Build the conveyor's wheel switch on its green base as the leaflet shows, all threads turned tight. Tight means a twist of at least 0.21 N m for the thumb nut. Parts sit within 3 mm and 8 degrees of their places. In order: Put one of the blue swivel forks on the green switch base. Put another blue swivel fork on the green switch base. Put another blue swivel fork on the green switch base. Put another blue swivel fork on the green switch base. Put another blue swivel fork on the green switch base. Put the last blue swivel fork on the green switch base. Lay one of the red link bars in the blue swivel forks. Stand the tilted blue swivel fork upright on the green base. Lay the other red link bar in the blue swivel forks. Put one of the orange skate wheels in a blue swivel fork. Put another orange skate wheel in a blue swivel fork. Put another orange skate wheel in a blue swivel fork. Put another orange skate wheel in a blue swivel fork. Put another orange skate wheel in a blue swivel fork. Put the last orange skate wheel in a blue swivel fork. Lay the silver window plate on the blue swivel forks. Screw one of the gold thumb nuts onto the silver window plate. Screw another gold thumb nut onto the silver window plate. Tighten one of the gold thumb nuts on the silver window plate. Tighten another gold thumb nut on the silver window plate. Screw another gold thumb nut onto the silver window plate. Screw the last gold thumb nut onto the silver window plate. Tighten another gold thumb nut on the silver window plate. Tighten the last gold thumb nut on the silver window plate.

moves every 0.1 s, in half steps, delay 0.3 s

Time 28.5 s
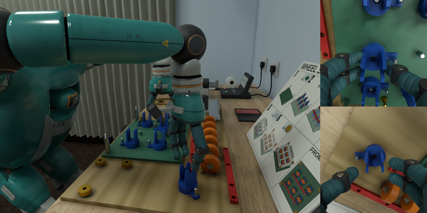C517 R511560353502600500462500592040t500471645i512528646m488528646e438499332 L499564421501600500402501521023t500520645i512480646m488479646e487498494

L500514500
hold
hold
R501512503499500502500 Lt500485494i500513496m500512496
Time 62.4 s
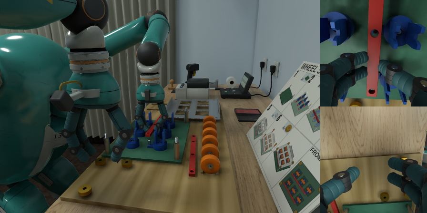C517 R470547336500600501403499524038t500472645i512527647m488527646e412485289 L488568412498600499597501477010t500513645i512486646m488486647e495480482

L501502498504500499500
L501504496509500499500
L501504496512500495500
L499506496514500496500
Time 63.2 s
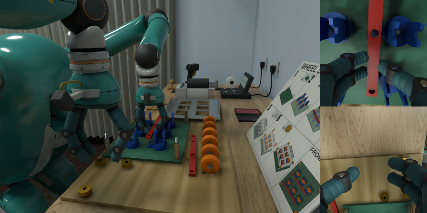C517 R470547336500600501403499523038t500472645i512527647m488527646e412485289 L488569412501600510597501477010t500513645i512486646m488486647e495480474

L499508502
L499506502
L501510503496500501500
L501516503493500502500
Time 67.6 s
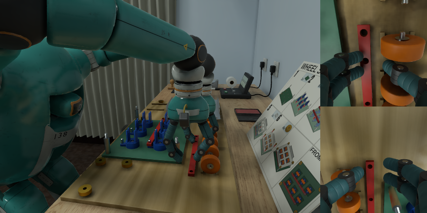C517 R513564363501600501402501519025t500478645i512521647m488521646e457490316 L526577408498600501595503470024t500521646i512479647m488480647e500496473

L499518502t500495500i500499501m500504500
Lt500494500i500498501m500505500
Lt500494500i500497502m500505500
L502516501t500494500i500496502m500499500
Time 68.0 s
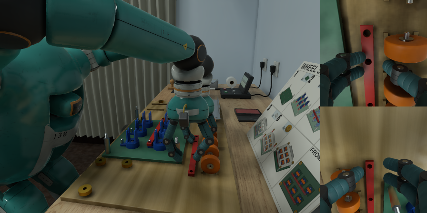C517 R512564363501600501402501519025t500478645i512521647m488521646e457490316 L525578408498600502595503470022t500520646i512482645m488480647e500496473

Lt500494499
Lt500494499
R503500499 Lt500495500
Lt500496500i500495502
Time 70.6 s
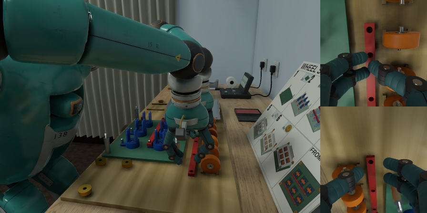C517 R513566363507597522403502523025t500478645i512521647m488521646e450495306 L525571407503599517595502470000t500500642i512485645m488489645e498490463

L497490495507500498500i500505500m500505500
R500500500 Li500506500m500506500
Li500506500
Li500506500
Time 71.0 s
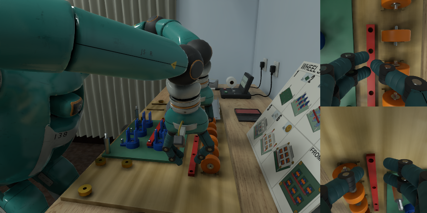C517 R513566363510595529403502525025t500478645i512521647m488521646e448496304 L524566404506596528596502471000t500505645i512487647m488490647e495489456

R500500500 L500500500t500499499i500501499m500502499
R500492500 Lt500502500i500497499m500498499
R500484500 L500498500t500509501i500491500m500492500
R500486500 Lt500514500i500488500m500487500
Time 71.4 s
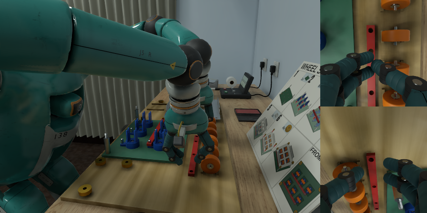C517 R513566363510595529403502525025t500478645i512521647m488521646e448496304 L524566405506596528596502471000t500505645i512494647m488494647e495489456

R500494500 L500498500t500513500i500489500m500487500
L500498500i500493500
Lt500504500m500496500
hold
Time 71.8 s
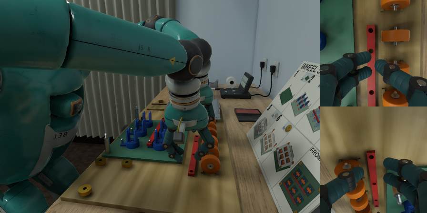C517 R513564363510595529403502525025t500478645i512521647m488521646e447495304 L524565405506596528596502471012t500515646i512485646m488486647e495489456

hold
R501506503481502507500 L493504475479500506500
R501512504464506514500 L488506452461502511500
R502514507460508515500 L488506457462502509500
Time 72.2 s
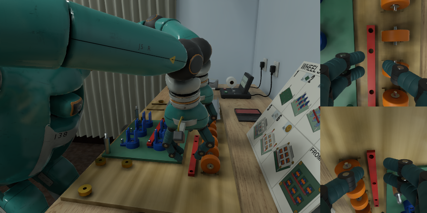C517 R513563363510595529403502525025t500478645i512521647m488521646e447495304 L524565405506596528596502471023t500521646i512480646m488480647e495488456

R503512503467506513500e541480557 L491504468471500506500
R502506501481504507500e525490535 L495502482484500503500
R500500500493502502500
hold
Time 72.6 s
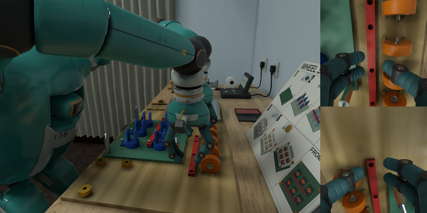C517 R513566363501600503404500530025t500478645i512521647m488521646e457491315 L521566395500600503595501470023t500521646i512480646m488480647e498491462

R500500500 L500500500
R502500501500498500500 L501498504
R507492498501492498500 L505494525499496502500
R514486496501488498500 L509492547499492502500
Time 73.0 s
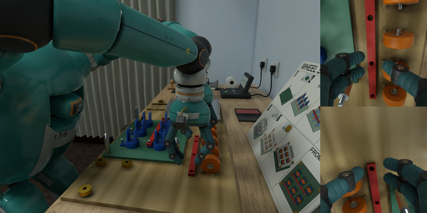C517 R513566363500600500405500531025t500478645i512521647m488521646e458491317 L521566394500600501595500470023t500521646i512480646m488480647e498491463

R511488497499490497500 L512504562499492502500
L512516562501492503500
L508518540
L504512514
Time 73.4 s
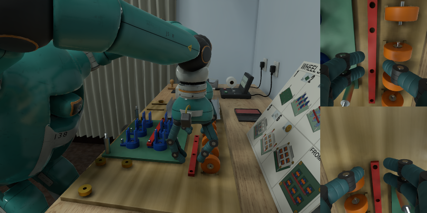C517 R515564362501600500403501524025t500478645i512521647m488521646e458491317 L523566403499600500597501474023t500521646i512480646m488480647e499490471

hold
L500502500
hold
hold
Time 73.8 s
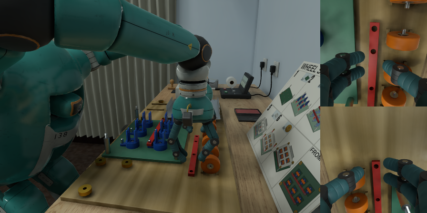C517 R515564362501600500403501524025t500478645i512521647m488521646e458491317 L524568408498600501597502476023t500521646i512480646m488480647e499491475

L503510499
L504520499498498499500
L504534499
L502540501500500500500
L500540500
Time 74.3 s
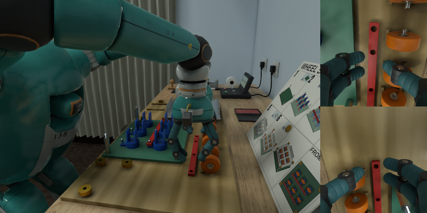C517 R515564362501600500403501524025t500478645i512521647m488521646e458491317 L524571408498600501597502476023t500521646i512480646m488480647e499492475

L500536500
L501522498
L500508500
L498508499t500496500i500505500
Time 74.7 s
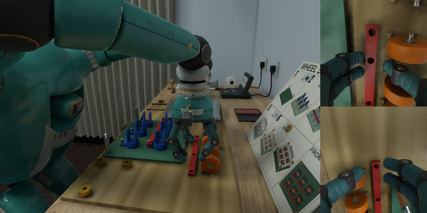C517 R515564362501600500403501524025t500478645i512521647m488521646e458491317 L525579408498600501597502476023t500521646i512480646m488480647e500497474

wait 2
Lt500495500i500506500
Lt500494500
Li500507499
Lt500493499i500507499
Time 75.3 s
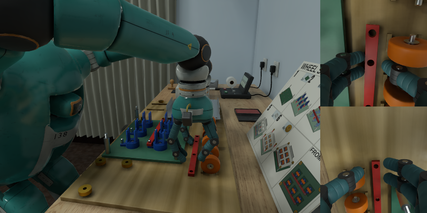C517 R515564363502600500403502524025t500478645i512521647m488521646e458491317 L525579408499600501597501477022t500519646i512480647m488480647e500497474

Lt500493499i500502499
hold
Lt500497499i500504499m500502500
Lt500494497i500508498m500505499
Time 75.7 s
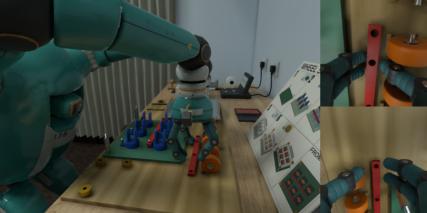C517 R515564363501600500403501524025t500478645i512521647m488521646e458491317 L525579408499600500597501477016t500515646i512485647m488480647e500497474

Lt500490496i500511497m500507498
Lt500489496i500508497m500506498
Li500508497
hold
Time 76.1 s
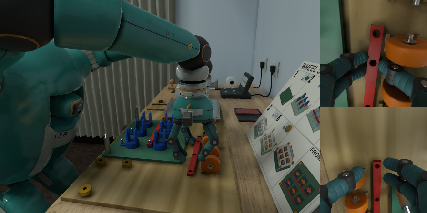C517 R515564363501600500403501524025t500478645i512521647m488521646e458491317 L525579408499600500597501477012t500514645i512486647m488484646e500497474

hold
R500502500502500501500 L496506501
R500502500504500499500
R501502498507502498500 L496504501
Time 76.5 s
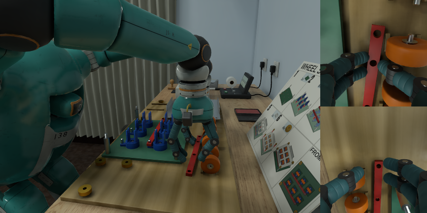C517 R515564363501600500403501524025t500478645i512521647m488521646e458491317 L525579408499600500597501477012t500514645i512486646m488484646e500497474

R501502498509502497500
R501502498511502497500 L496502501
R501502498511502497500 L496500501
R500504500512502495500 L496494499506500500500
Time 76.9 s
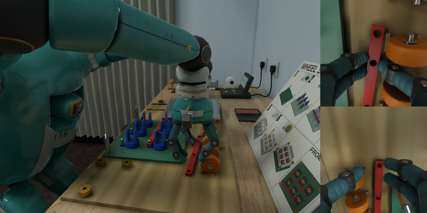C517 R515565362503600505403502525025t500478645i512521647m488521646e457491315 L525579408499600500597501477011t500514645i512486646m488484646e500497474

R500502500512502495500 L497486497511500497500
R501502498512504495500 L498474493516500497500e492478464
R499504497513504498500 L499470491518500497500e490476459
R499504497513502498500 L497468491520500496500
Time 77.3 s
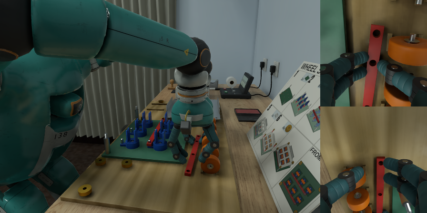C517 R516565362506599513404502526025t500478645i512521647m488521646e454493311 L524578408499600505597502477011t500513645i512486647m488484646e500496472

R501504498511502497500 L497468491520500496500
R501502498512502495500e489502488 L497468489518500495500
R500504500512502495500 L497472489518500495500
R501502498511502497500 L497474482518502495500
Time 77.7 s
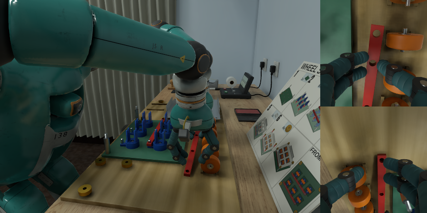C517 R516566362508597522404502529025t500478645i512521647m488521646e451495307 L524571406502598519597502477011t500513645i512486647m488484646e498491462

R501502498511502497500 L498474479518502495500
R501504498514502496500 L498476479518502495500
R501504498514502496500 L496476478518504495500
R500504500511502497500 L496476478518504495500
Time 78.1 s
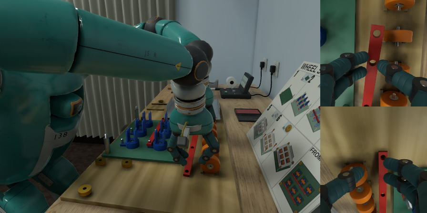C517 R516566362511595530405502530025t500478645i512521647m488521646e448496304 L524565403506595532597502476011t500513645i512486647m488483646e495490452

R500504500511502497500 L499476477518502495500
R501504498511502497500 L499480477516504495500i500509497m500506498
R499504497511502497500 L499486475512506495500
R501502498511502497500 L504492474507506498500
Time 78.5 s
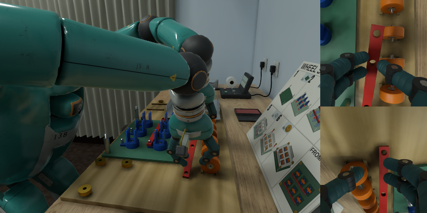C517 R516567362514592538405501531025t500478645i512521647m488521646e446499302 L523560399510590543597502474011t500513645i512486647m488483646e491490443

R501502498511502497500 L504496474503508499500
R500502500509502499500 L504500480500508500500
L502500486
R500500500503500499500 L500500492500502500500
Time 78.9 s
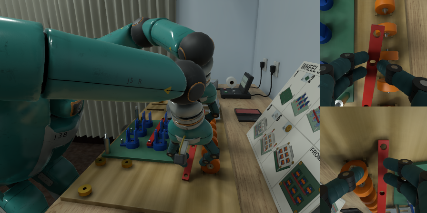C517 R516567362516588545406500533025t500478645i512521647m488521646e444501299 L524557394513586549596502471011t500513645i512486647m488483646e486493433

hold
hold
hold
R494502505499506502500
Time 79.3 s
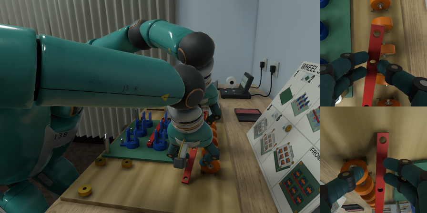C517 R516568362517586548406500533025t500478645i512521647m488521646e442503298 L524557391515586549595502467011t500513645i512486647m488484646e484494429

R487506507498510499500
R486510510498512499500
R490514514498510499500
R496518513500506500500e503496503
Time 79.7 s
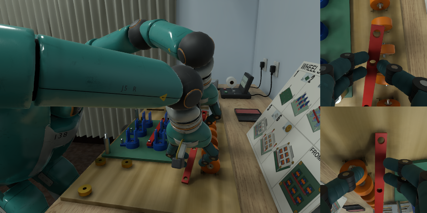C517 R515568363519586547407500537025t500478645i512521647m488521646e442502297 L524557391515586549595502467011t500513645i512486647m488484646e484494429

R501518511
R502512507
hold
L500500500
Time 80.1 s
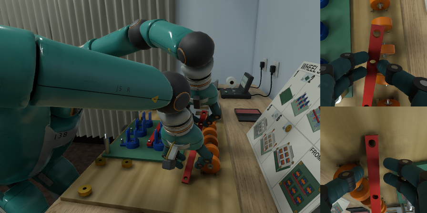C517 R514572365522586546409501542025t500478645i512521647m488521646e442501298 L524557391515586549595502467011t500513645i512486647m488484646e484494429

Rt500504500i500496500m500496500
Rt500505500i500495500
Rt500505500i500495500m500495500
Rt500505500i500495500m500495500
Rt500505500i500495500m500496500
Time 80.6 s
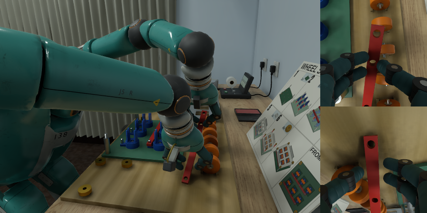C517 R514572366522586546409501542022t500480645i512519647m488519646e442502298 L524557391515586549595502467011t500513645i512486647m488484646e484494429

Rt500502500i500495500m500495500
Rt500504499i500497499m500497499
Rt500512495i500491496m500492497
R500502500t500520490i500485493m500486494
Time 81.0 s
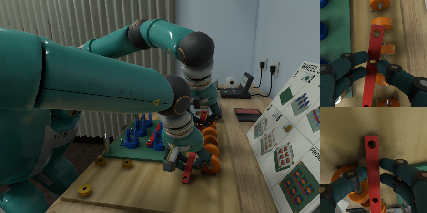C517 R514572365522586546409501542014t500484646i512515647m488515647e442502298 L524557391515586549595502467011t500513645i512486647m488484646e484494429

Rt500521489i500484493m500485493
Rt500521490i500483493m500484493
hold
hold
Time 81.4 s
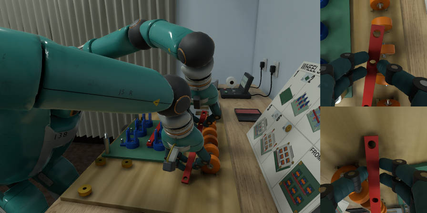C517 R514572365522586546409501542010t500486645i512514647m488514646e442502298 L524557391515586549595502467011t500513645i512486647m488483646e484494430

Lt500496498i500505498m500503499
L501500503t500501500i500501500m500501500
Lt500502500i500498500m500498500
Lt500502500i500497500m500497500
Lt500504500i500495500m500495500
Lt500508500i500494500m500494500
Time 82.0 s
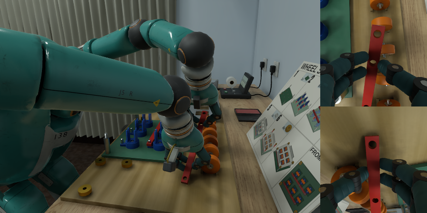C517 R514572365521586546409500542010t500486645i512514647m488514646e442502298 L525557391515586549595502467013t500515646i512485647m488483646e484494430

Lm500497501
hold
hold
hold
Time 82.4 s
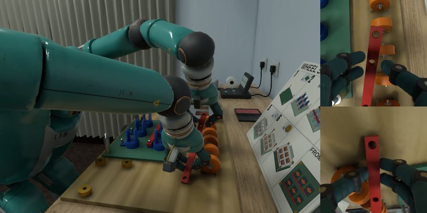C517 R514573365521586546409500542010t500486645i512514647m488514646e443502298 L525557391515586549595502467025t500521646i512479647m488478646e485494430

hold
L500498500
L501492503
L503484503
L502470507
L503454511
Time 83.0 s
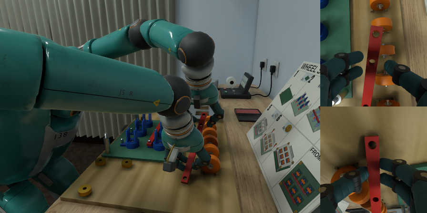C517 R514573365521586546409501542010t500486645i512514647m488514646e443502298 L525557392515586549595502467028t500523646i512478647m488478647e485494430

R500494500496500501500 L502456528496500501500
R500486500488500505500 L494474555491500501500
R501478503481500509500 L485490581488500505500
R501470503476498511500 L479498600486500506500e532448632
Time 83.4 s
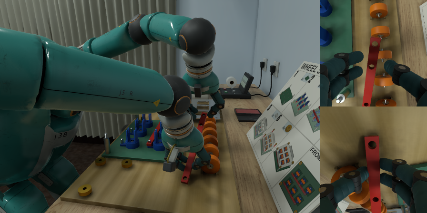C517 R514572365521586546409501542010t500486645i512514647m488514646e443502298 L525549393515586548595502467028t500523646i512478647m488478647e485490431

R502464501471498512500 L476500612484500505500e522454645
R502462501466498515500 L474498618483500507500e510464650
R502462501466498515500 L475498622482500509500
R504458501466498515500 L474500624481500507500
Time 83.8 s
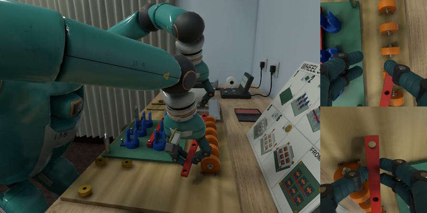C517 R514566365514595529409501541010t500486645i512514647m488514646e448495304 L521547415513592538594500467028t500523646i512478647m488478647e492476462

R501458503471498514500 L472500623481500507500
R493462510479498508500 L474498624483500507500
R477472526488498505500e505470525 L474498624483500507500
R453486550495494503500e500472519 L474500624483498507500
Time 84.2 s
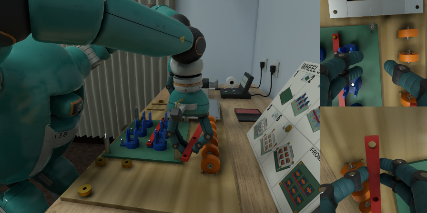C517 R514557365503600505408501539010t500486645i512514647m488514646e455487315 L515547441509597524594500467028t500523646i512478647m488478647e489474497

R433496573499492502500e501478517 L474500624483498507500
R423498585500492500500e504480520 L475500622483500507500
R420498590500492500500e508478528 L478498612484500505500
R417500592502490501500e513480538 L482500591486500504500
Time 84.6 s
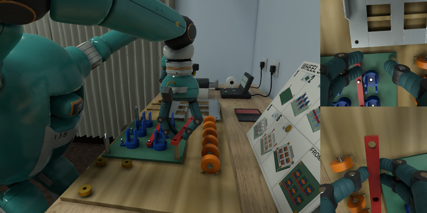C517 R505554375501600499407501536010t500486645i512514647m488514646e456482320 L509547468504599511594500467028t500523646i512478647m488478647e474481528

R416500589502490501500e515480545 L487500563491500503500
R418498590502492501500e517478553 L495500530
R420500588501492503500e519480560 L500500508
R425504581501492503500e518484569
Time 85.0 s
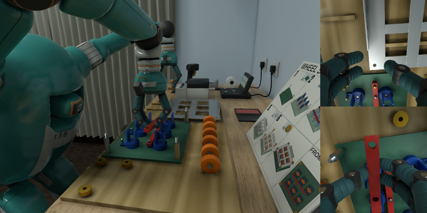C517 R489554392502600499405502530010t500486645i512514647m488514646e458478326 L505547486501600501594500467028t500523646i512478647m488478647e460488543

R437514566502492501500
R459534544
R481550521502498501500
R494552506
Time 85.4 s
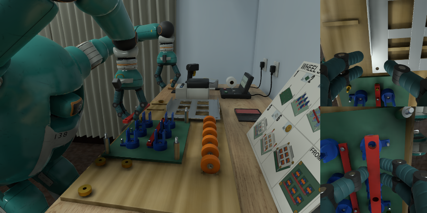C517 R471555412501600500403501524010t500486645i512514647m488514646e463473342 L505547488500600500594500467028t500523646i512478647m488478647e456490545

R497542501e511518512 L500500500
R498524499
hold
hold
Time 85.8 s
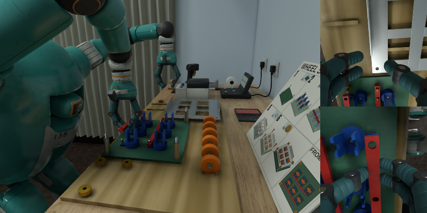C517 R468565415501600500403501523010t500486645i512514647m488514646e466477346 L505547488500600500594500467028t500523646i512478647m488478647e456490545

R502500501
hold
R500500500i500482492m500482492
R499502497505500497500
R499504497509500497500
